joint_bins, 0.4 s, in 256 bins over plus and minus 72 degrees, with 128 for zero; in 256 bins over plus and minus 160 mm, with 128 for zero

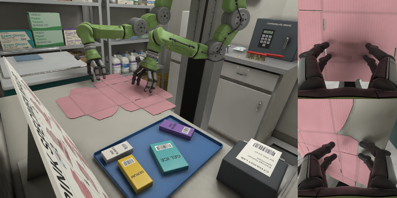R joints 9 11 45 37 165 119 -136, 574 -167 916, 0 42 -91, -1 -91 -42, 60, tips 18 -38 146, 18 38 147, -18 37 147, -18 -38 147. L joints -31 -26 41 92 135 109 -96, 432 39 910, 35 0 -94, -1 -100 0, 90, tips 18 53 147, 18 -53 146, -18 -52 147, -18 53 147. Torso joints 808. Base. Camera 968 709 1279, -59 -67 -46, -77 64 5

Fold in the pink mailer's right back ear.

127 128 127 128 129 127 129 121 128 128 128 128 128 128 128 128 128 128 128 128 128 129 125 127 130 123 131 182 128 128 128 128 128 128 128 128 128 128 128 128 128 128 128 128
